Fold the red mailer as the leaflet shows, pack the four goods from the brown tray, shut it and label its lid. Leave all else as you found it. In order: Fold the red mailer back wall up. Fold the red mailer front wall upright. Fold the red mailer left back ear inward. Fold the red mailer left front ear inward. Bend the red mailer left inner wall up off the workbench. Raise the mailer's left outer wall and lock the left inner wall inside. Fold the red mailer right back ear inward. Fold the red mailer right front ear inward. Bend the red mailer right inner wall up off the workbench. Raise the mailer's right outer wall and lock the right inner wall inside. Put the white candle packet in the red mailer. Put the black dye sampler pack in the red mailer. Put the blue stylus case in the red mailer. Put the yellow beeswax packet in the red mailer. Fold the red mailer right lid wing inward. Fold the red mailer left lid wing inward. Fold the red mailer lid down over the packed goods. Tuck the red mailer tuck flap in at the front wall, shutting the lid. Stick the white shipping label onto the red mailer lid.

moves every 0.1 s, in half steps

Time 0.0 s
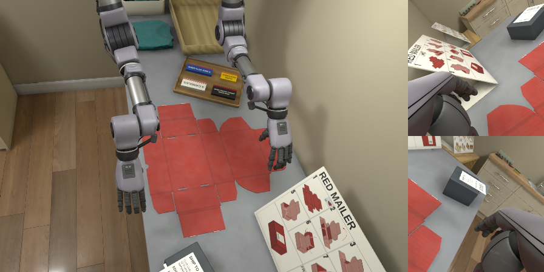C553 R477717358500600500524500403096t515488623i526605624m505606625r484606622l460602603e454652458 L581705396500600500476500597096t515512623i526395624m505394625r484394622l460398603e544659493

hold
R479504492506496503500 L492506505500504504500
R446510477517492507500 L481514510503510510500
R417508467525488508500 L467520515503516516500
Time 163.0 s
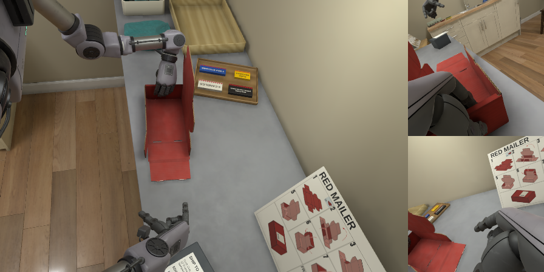C553 R499687331466552578594521527071t515488623i526605625m505544574r489540566l473538560e443603254 L480729478475597497490500599003t516464624i521446626m505446625r489446621l471447609e424666467

L524516456500502500500 B496516509
L526516456500504500500 B496516509
L526516456 B496517510
L526516456500502500500 B496516509
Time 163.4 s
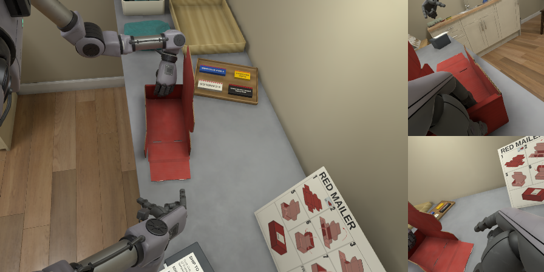C553 R497687341464552577593521530071t515488623i526605625m505544574r489540566l473538560e443603262 L480729478475597497490500599003t516464624i521446626m505446625r489446621l471447609e424665469

L526516456500502500500 B496516509
L526516456500502500500 B496516509
L526516456500504500500 B496516509
L524516458 B496516509
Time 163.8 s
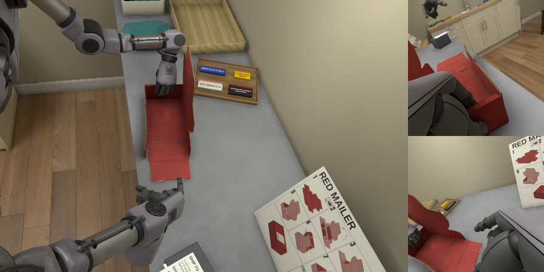C553 R494687350462552576592521532071t515488623i526605625m505544574r489540566l473538560e442603270 L480729478475597497490500599003t516464624i521446626m505446625r489446621l471447609e424663470

L525516460500502500500 B496515509
L523516460502502500500 B496514508
L523516462502502500500 B496514508
L521516462500502500500 B496514508
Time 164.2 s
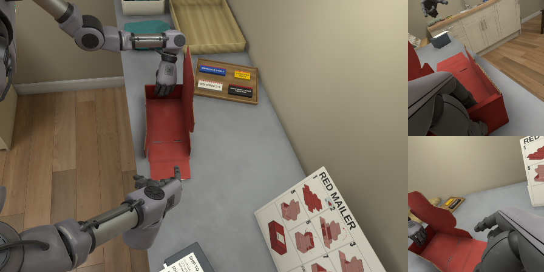C553 R492687358460552575591521535071t515488623i526605625m505544574r489540566l473538560e442603277 L480729478475597498489500599003t516464624i521446626m505446625r489446621l471447609e424660472

L519516466500502500500 B497513507
L517516468500502500500 B497512506
L515516469500502500500 B497511506
L514516473 B497510506
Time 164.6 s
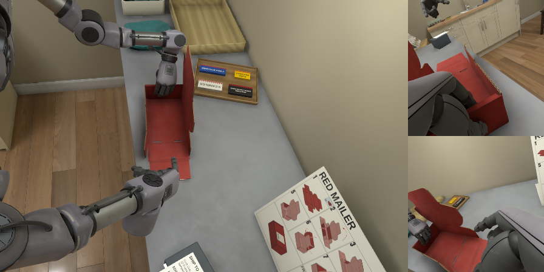C553 R490687364458552574591521536071t515488623i526605625m505544574r489540566l473538560e441603282 L480729478475597497490500599003t516464624i521446626m505446625r489446621l471447609e425656474

L514516473500500500500 B498509506
L510516475500502500500 B498508505
L508516479 B498508504
L508516481 B498507503
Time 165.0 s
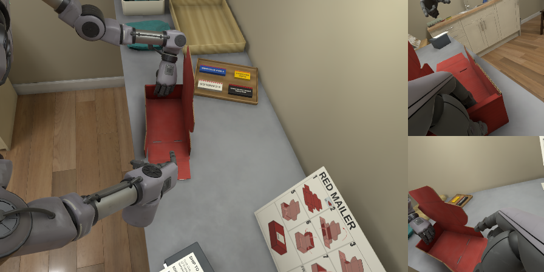C553 R488687369457552574590521538071t515488623i526605625m505544574r489540566l473538560e441603287 L480729478475597497490500599003t516464624i521446626m505446625r489446621l471447609e425653476

L505516484 B499505503
L503516486 B499504503
L501516490500500500500 B499503502
L499516492 B500502501
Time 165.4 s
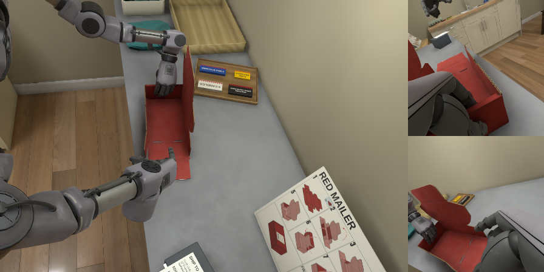C553 R487687372456552573590521539071t515488623i526605625m505544574r489540566l473538560e441603289 L480729478475597497489500599003t516464624i521446626m505446625r489446621l471447609e426651478

hold
hold
hold
R506508503498498504500 L500500498500500500500
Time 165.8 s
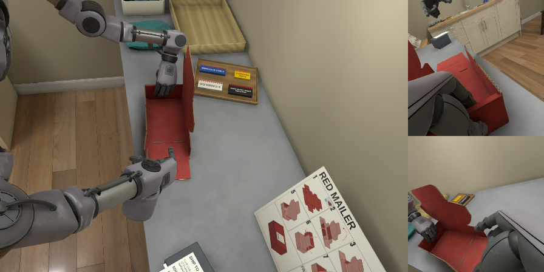C553 R487687373456552573590521539071t515488623i526605625m505544574r489540566l473538560e441603289 L480729478475597497489500599003t517464624i521446626m505446625r489446621l471447609e426651478

R517514509497496508500
R523518512495498510500 L496504498
R525520510493498511500 L496504500
R523520510491498509500
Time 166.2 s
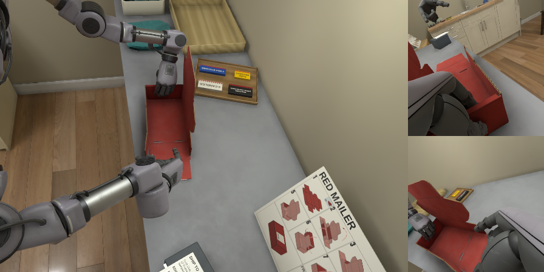C553 R491690374450551570587529540071t515488623i526605625m505544574r489540566l473538560e431623291 L480729478475597497490500599004t516464624i521446626m505446625r489446621l471447609e426651478

R523522512491498509500 L496506500
R538540519489496515500 L494508501
R553558531486494523500 L492508501502498502500
R558570543484492525500 L490510503
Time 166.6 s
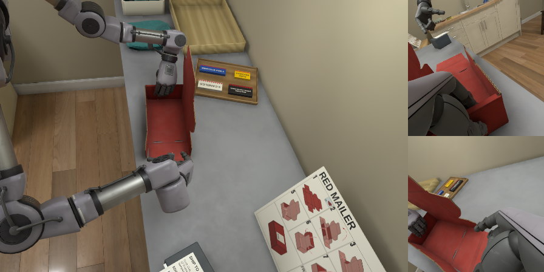C553 R500698379442550565581542540071t515487623i526605625m505544574r489540566l473538560e431649309 L480729478475597497489500599004t516464624i521446626m505446625r489446621l471447609e425651477

R554576545486492523500 L488512503500498500500
R544580546487494517500 L486514503
R536582547491496511500 L484516503500498502500
R526582546494498505500
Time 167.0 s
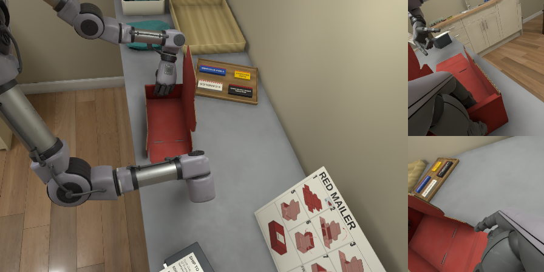C553 R510715388433545558572557539071t515487623i526605625m505544574r489540566l473538560e445663339 L480729478475597497488500599003t516464624i521446626m505446625r489446621l471447609e424653477

R518578543
R502556544
R490524549
R476510544498500500500
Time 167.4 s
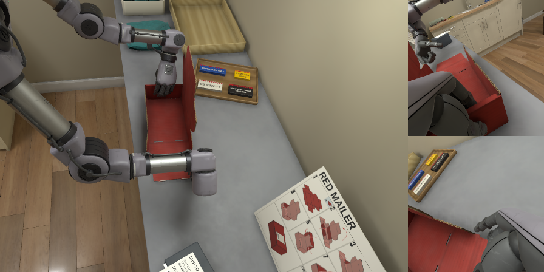C553 R512726397432546557572557539071t515487623i526605625m505544574r489540566l473538560e449665353 L480729478475597497488500599003t516464624i521446626m505446625r489446621l471447609e424653477

R465504533
R454506520500500500500
R447506511
R445506513 L486516501
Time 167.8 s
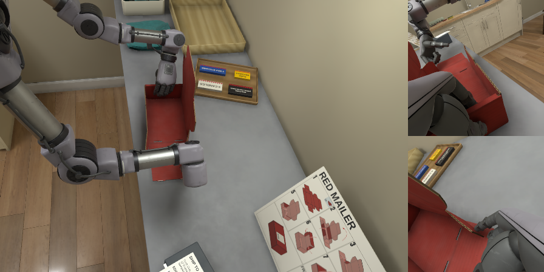C553 R503727404432546557572557539072t515487623i526606624m505544574r489540566l473538560e440669353 L480729479475597497488500599003t516464624i521446626m505446625r489446621l471447609e424653477

R445506519
R448506529500502502500
R457502536500504502500
R468502545502504500500
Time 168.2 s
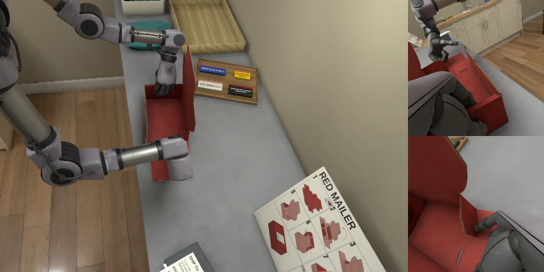C553 R495728409433546558572558538072t515487623i526606624m505544574r489540566l473538560e430673354 L480729479475597497488500599003t516464624i521446626m505446625r489446621l471447609e424653477

R478502550i500498501
R489502553500504502500
R499500554500506502500
R507500554500512500500
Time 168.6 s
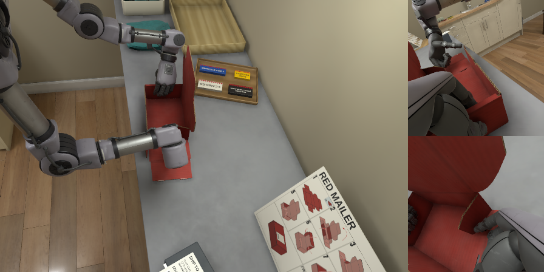C553 R492728421435546561574558535071t515487623i526603625m505544574r489540566l473538560e427675362 L479729479475597497488500599003t516464624i521446626m505446625r489446621l471447609e424653477

R510502547500518500500
hold
R496502500500500500500i500502499
R490502483500492500500i500503499
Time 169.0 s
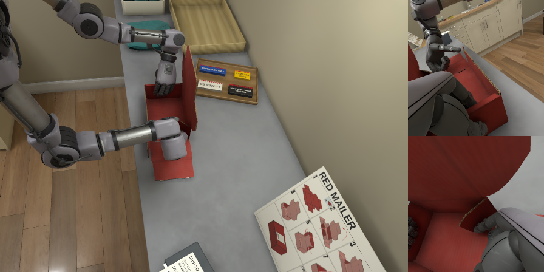C553 R493728427440546565576558530070t515487623i526602626m505544574r489540566l473538560e425675367 L479729479475597497488500599003t516464624i521446626m505446625r489446621l471448609e424653477

R488500475500488500500
R487500463500488500500i501505498
R492500453500492500500
R497502446500494500500
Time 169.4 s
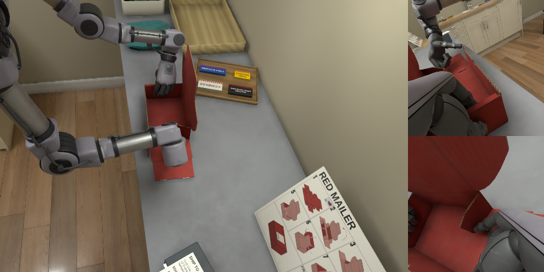C553 R491728420435546561574558535071t515488623i526603625m505544574r489540566l473538560e426675361 L479729479475597497488500599003t516464624i521446626m505446625r489446621l471448609e424653477

R503502446500494500500i500503499
R512500451500494500500i500503499
R522500456500494500500i500502499
R519502468
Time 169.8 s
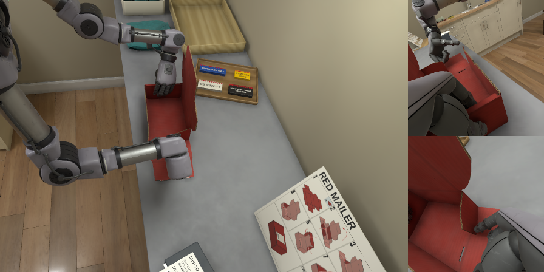C553 R494728410433546558573557538071t515488623i526604625m505544574r489540566l473538560e431673353 L479729479475597497488500599003t516464624i521446626m505446625r489446621l471448609e424653477

hold
hold
hold
R496500500
hold
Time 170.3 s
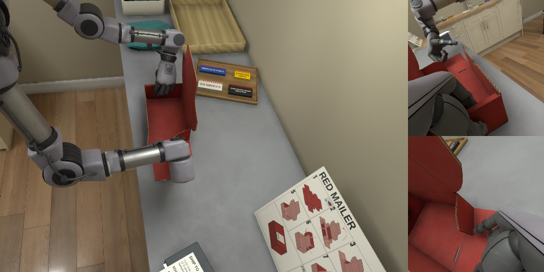C553 R496728407432546557572557539069t515488623i525601626m505544574r489540566l473538560e432672352 L479729479475597497488500599003t516464624i521446626m505446625r489446621l471448609e424653477

R485498489500504500500
R461492463500516500500
R433490444500526498500
R419492449500530496500
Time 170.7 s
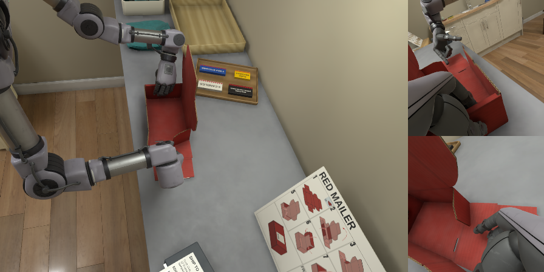C553 R491726402438547562575557533069t515488623i525601626m505544574r489540566l473538560e421672341 L479729479475597497488500599003t516464624i521446626m505446625r489446621l471448609e424653477

R414500463500532498500
R411510472498534498500
R416514477498530498500
R422514483498522498500
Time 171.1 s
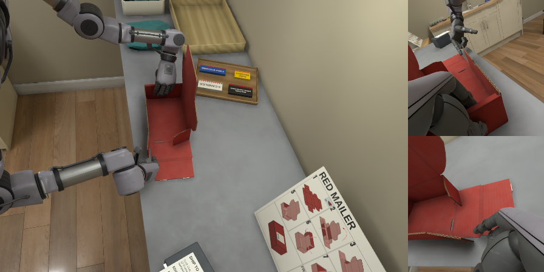C553 R473727395455550574582555512069t515488623i525601626m505544574r489540566l473538560e396667328 L479729479475597497488500599003t516464624i521446626m505446625r489446621l471448609e424653477

R431510492500512498500
R443506511500504500500
R464504527
R488502541
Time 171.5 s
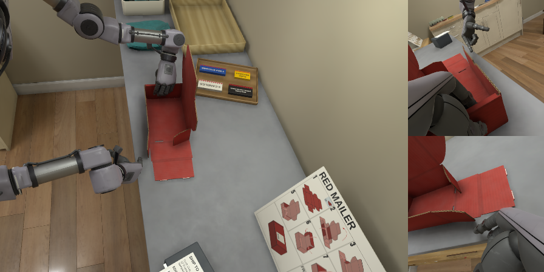C553 R460729397462551577584554505069t515488623i525601626m505544574r489540566l473538560e383665331 L479729479475597497488500599003t516464624i521446626m505446625r489446621l471448609e424653477

R510500541500498502500
R533498527500494504500
R549498512501490506500
R555496507501488508500
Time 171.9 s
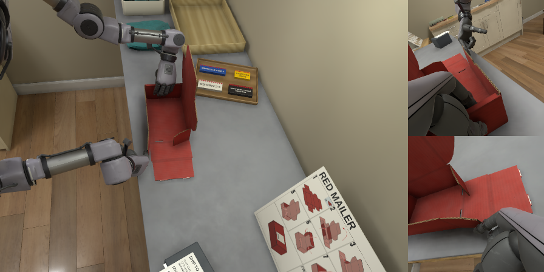C553 R465728403459550576583556508069t515488623i525601626m505544574r489540566l473538560e390670338 L479729479475597497488500599003t516464624i521446626m505446625r489446621l471448609e424653477

R551496514501486510500
R546496524501484510500i501506498
R541496535501484508500i501507498
R530498546500486504500i501508497
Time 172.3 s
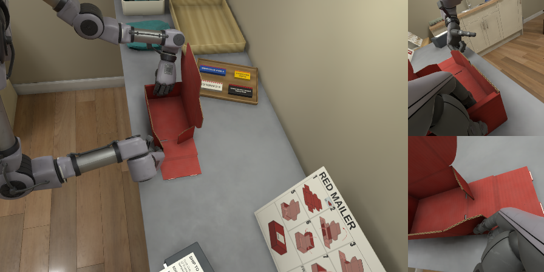C553 R477727407446545571576562518070t515488623i526602626m505544574r489540566l473538560e406674344 L479729479475597497488500599003t517464624i521446626m505447625r489447620l471448609e424653477

R518498551500486504500i501507497 L488516497
R507498552498476504500
R500498546498468504500
R495498537501464506500
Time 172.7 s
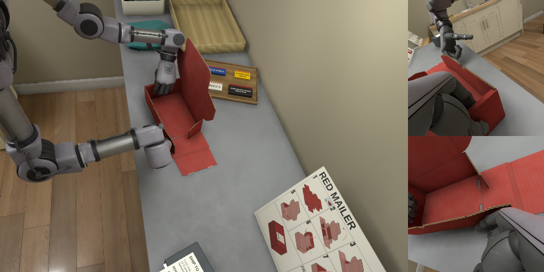C553 R479727417436544563571564528072t515488623i526606624m505544574r489540566l473538560e415676358 L479729479475597497487500599003t519465624i521445626m505449624r489448620l471448609e423653478

R492500527501460506500
R492500519501460506500i500501500
R491500513500466504500
R494502505500480500500i500499500
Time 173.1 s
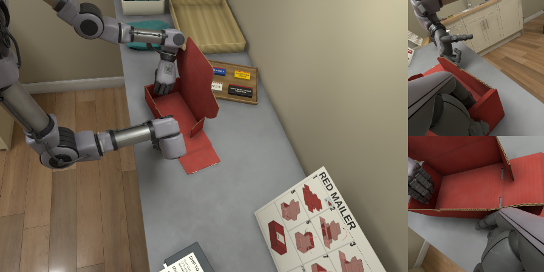C553 R477726422418540541556567548073t515487623i526608623m505544574r489540566l473538560e425675367 L479729480475597497487500599003t519465624i521445626m505450624r489448620l471448609e423653478

R498502498500498498500i500498500
R503502490500518498500i500498500
R506502481498532496500i500498501
R502502474498538496500i500496501
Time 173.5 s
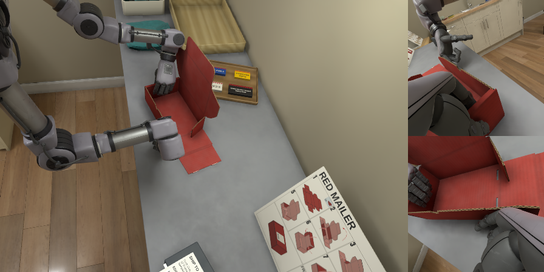C553 R478726421423542549563566542072t515487623i526606624m505544574r489540566l473538560e422676364 L479729480475597497487500599003t519465624i521445626m505450624r489448620l471448609e423653478

R497502468499540494500i500498501
R498504458501538494500i500500501
R496504452501532494500i500502500
R487502447502520496500
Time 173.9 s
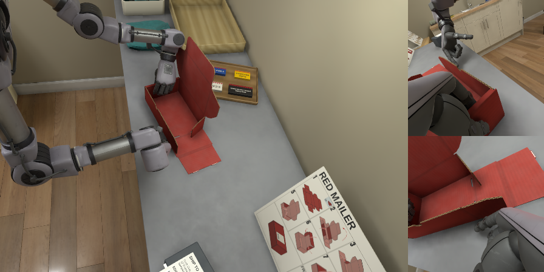C553 R479727415439545566573563525071t515487623i526604625m505544574r489540566l473538560e411676352 L479729480475597497487500599003t519465624i521445626m505450624r489448620l471448609e424653478

R482502455502510498500
R490502475
R495502492500502500500
hold
